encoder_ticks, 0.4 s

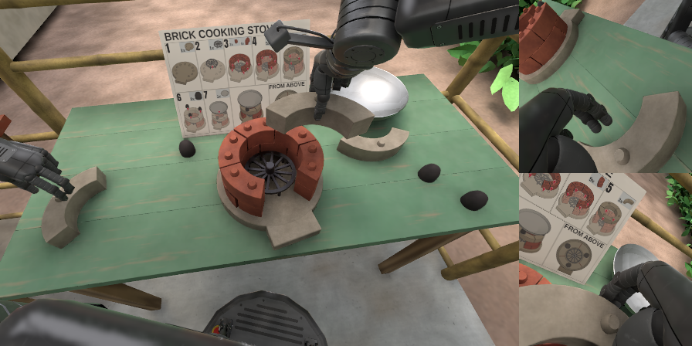R joints 136 15 -126 105 86 -52 85, 501 -18 1026, 0 -1 -100, 99 10 0, 41, tips 17 17 125, 24 72 126, 7 72 125, -10 43 56, -22 42 51. L joints 95 99 -102 84 127 -89 -106, 268 544 883, -1 0 -100, -6 100 0, 64, tips 15 -7 125, 24 -86 125, 6 -86 125, -10 -40 66, -22 -39 59. Torso joints 263. Base. Head 11 52. Camera 98 18 1341, 56 12 -82, 20 -98 -1
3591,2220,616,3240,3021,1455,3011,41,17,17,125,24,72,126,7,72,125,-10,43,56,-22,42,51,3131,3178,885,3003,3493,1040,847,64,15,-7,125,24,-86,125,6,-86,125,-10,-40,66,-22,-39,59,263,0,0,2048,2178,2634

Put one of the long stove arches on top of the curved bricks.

3481,2085,705,3082,3028,1187,3278,26,20,55,112,22,53,120,6,54,119,-10,43,56,-21,42,51,3130,3179,884,3005,3493,1042,847,64,15,-8,125,24,-86,125,6,-87,125,-10,-40,66,-21,-39,59,264,0,0,2048,2178,2634
